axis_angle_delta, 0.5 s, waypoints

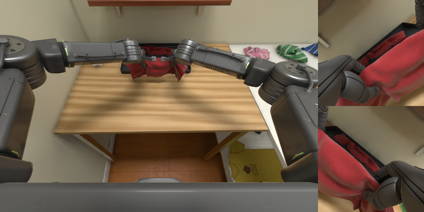R 656 -67 980, 14 9 -99, 99 1 14, 1, tips 14 37 102, 19 51 105, 3 51 106, -11 46 102, -24 46 92. L 655 74 980, 14 -9 -99, -99 -1 -14, 2, tips 14 -34 104, 16 -49 105, 4 -48 104, -10 -50 101, -23 -53 91. Base. Head 0 57. Camera 123 0 1436, 54 0 -84, 0 -100 0

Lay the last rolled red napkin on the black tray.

right position: -0.1 0.0 0.1; gripper: 0.1; thumb: 0.1 1.8 -0.9; index: -0.2 -1.5 -0.6; middle: 0.0 -0.7 -0.3; ring: 0.0 0.1 0.0; little: 0.0 0.1 0.0
left position: -0.1 0.0 0.1; rotation: -0.41 0.59 0.69 0.4; gripper: 0.0; thumb: 0.2 -2.3 -1.2; index: 0.1 1.4 -0.6; middle: 0.0 0.5 -0.2; ring: 0.0 0.1 0.0; little: -0.1 0.1 0.0
base: 10.3 0.4 0.2
head: -0.6 -0.3
